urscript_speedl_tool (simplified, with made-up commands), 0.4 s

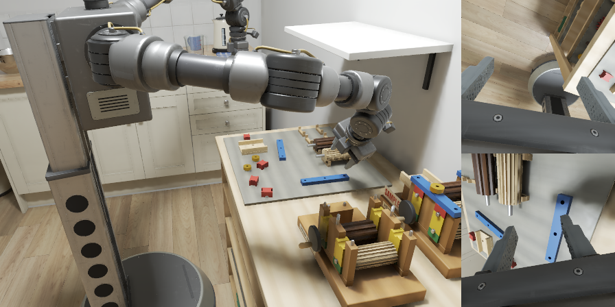R 297 477 877, -7 80 60, 44 56 -70, 58. L 19 355 1443, 0 100 0, 32 0 -95, 110. Base. Camera 575, -2 46 89, 100 5 0

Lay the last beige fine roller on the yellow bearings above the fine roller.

right: speedl(in_tool([0.100, -0.070, 0.112, 0.14, -0.03, 0.60]), a=5)
right: rq_move(122)
left: speedl(in_tool([0.000, 0.000, 0.000, 0.00, 0.00, 0.00]), a=5)
left: rq_move(0)
set_base([0.000, 0.000, 0.000])
